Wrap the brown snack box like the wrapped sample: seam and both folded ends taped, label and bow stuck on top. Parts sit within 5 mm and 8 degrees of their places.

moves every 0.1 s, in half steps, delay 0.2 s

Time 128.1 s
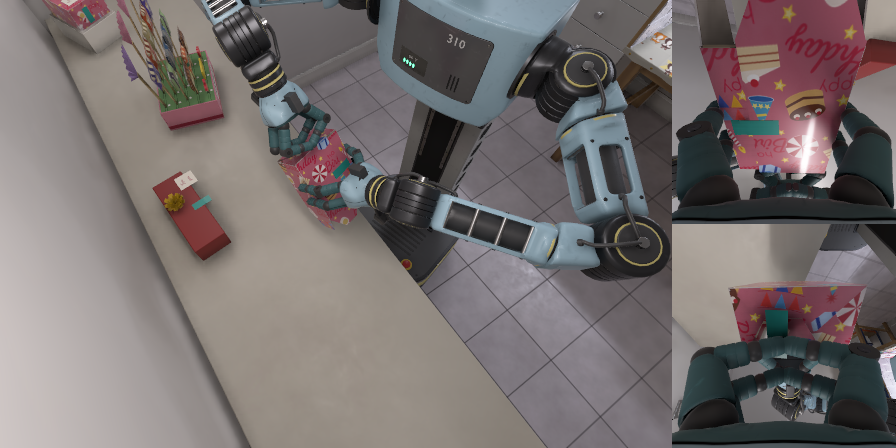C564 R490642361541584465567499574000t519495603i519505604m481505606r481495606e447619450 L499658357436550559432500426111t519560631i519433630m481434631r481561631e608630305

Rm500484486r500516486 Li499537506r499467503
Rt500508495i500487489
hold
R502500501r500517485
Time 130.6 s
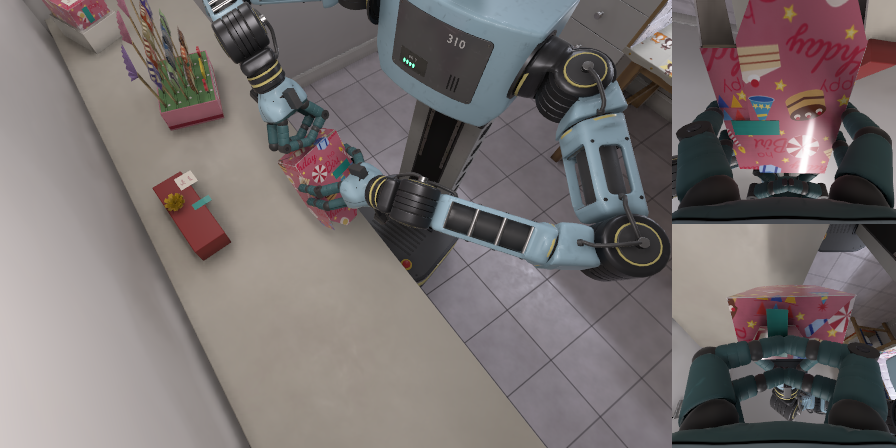C564 R489643363541584465567499574000t519495605i519505605m481505606r481495606e447619453 L499658357436550559432500426111t519561630i519433630m481434631r481561631e608630305

Rt500508494r500516486
R501498502m500484486
R504502501i500486488m500483486r500517485
R504506499
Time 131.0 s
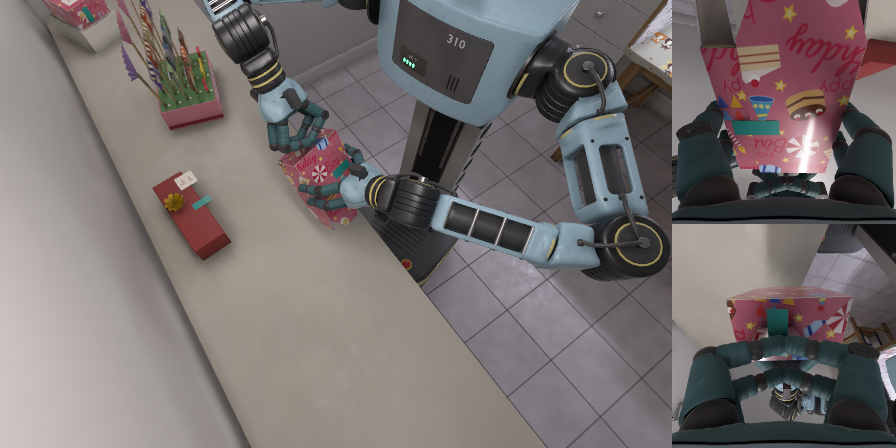C564 R489643364541585466567498574000t519496605i519505606m481505607r481495607e447619453 L499658357436550559432500426111t519561630i519433630m481434631r481561631e608630305

R507510498
R507510498
R507510498
R507508498
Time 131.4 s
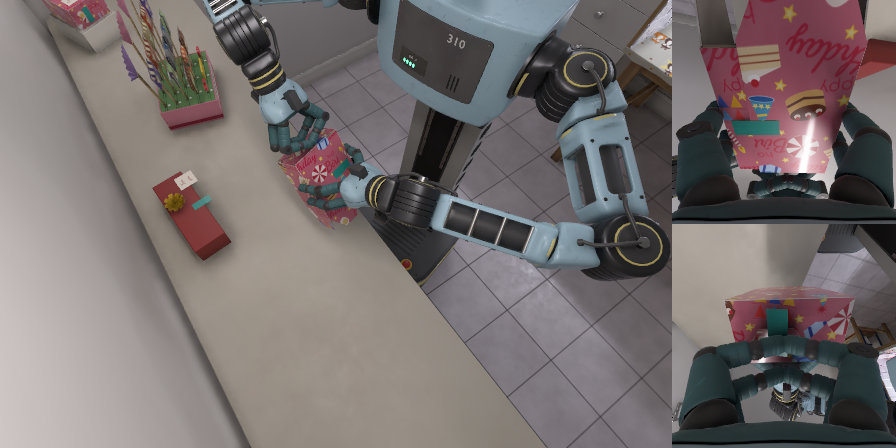C564 R490644363541585466567498574000t519496606i519505606m481504608r481495608e447619453 L499658357436550559432500426111t519561630i519433630m481434631r481561631e608630305

R506506500
hold
hold
hold
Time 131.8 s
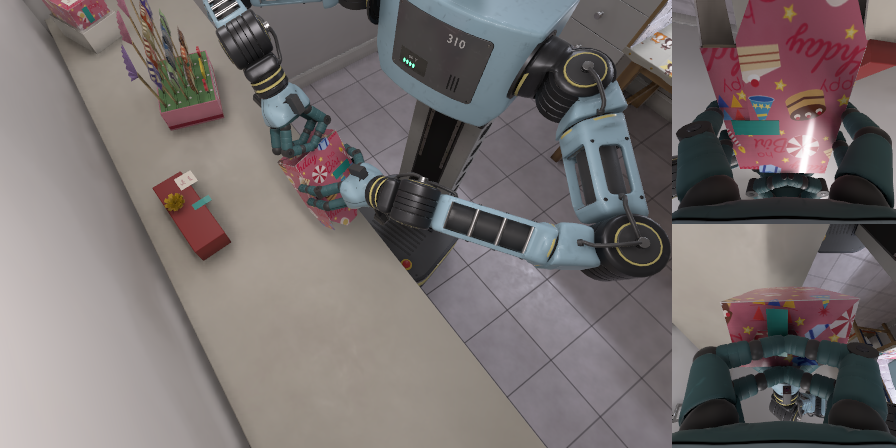C564 R490645363541585466567498574000t519496606i519505606m481504608r481495608e447620452 L499658357436550559433501426111t519561630i519433630m481434631r481561631e608630305

Rt500505496i500490491m500487488r500513488
Rt500495500i500501498m500500496r500501496
Rt500486503i500513502m500513501r500487501
Rt500486503i500516503m500516502r500484502
Rt500488503i500517504
Ri500514503m500512503r500488503
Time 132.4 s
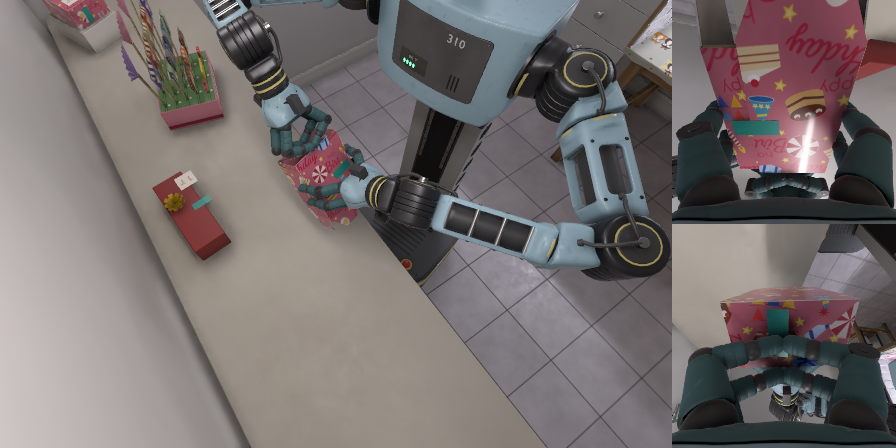C564 R490645363541585466567498574000t519491606i519507606m481507606r481493606e447620452 L499658357436550559432500426111t519561630i519433630m481434631r481561631e608630305

Ri500510502m500510503r500490503
Rm500509502r500491503
hold
Ri500501500m500506502r500494503
